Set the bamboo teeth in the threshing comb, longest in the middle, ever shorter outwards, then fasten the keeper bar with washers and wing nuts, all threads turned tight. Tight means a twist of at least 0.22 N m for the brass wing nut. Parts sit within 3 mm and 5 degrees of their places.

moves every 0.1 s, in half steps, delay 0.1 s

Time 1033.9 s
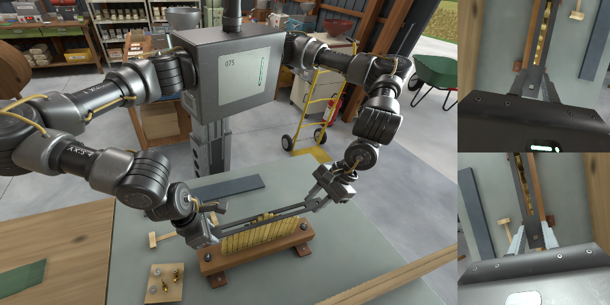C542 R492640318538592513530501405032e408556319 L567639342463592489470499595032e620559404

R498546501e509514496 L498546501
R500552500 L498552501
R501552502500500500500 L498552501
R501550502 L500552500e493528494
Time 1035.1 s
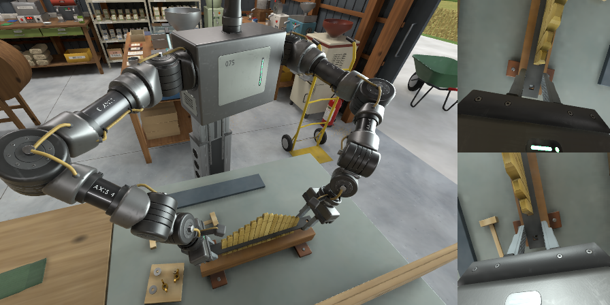C542 R491667318538592513530501405032e414568317 L567667342463592489470499595032e616577402

hold
hold
L498498501
R498502501502500499500 L498502501
R498506501 L498504501
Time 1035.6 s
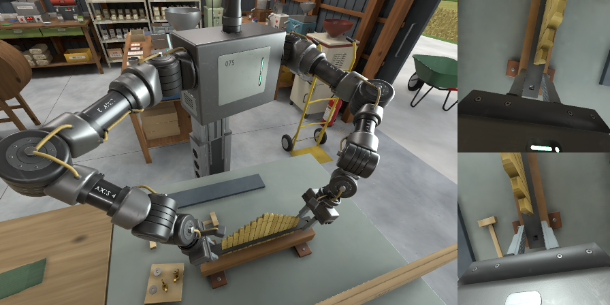C542 R491667318538592512530501405032e414568317 L567667342463592489470500595032e615577402

R499508503 L498508501
R501508502 L500508500
R501508502 L501510502
R501508502 L501508502
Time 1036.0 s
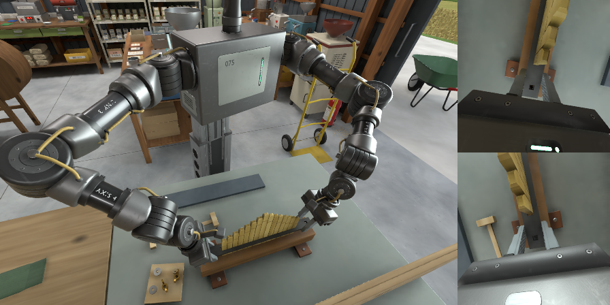C542 R491669318538592513530501405032e414570317 L566669342463592489470499595032e615579402

R501510502 L501508502
R501510502 L500508500
R498510501 L498510501
R500508500 L498508501
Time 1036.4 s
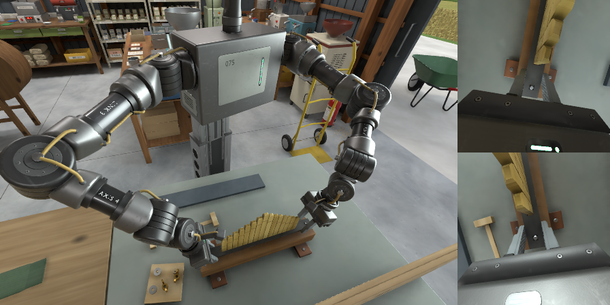C542 R491672318538592513530501405032e415571316 L567672342463592489470499595032e614580402

R501508502 L500508500
R501508502 L501508502
hold
hold
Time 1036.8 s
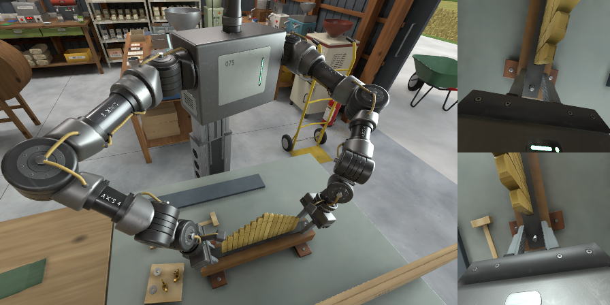C542 R491674318538592513530501405032e415572316 L567674342463592489470500595032e614581401

R500498500
L500498500
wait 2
R499498503
hold
R501500502500500500512 L498498501500500500512
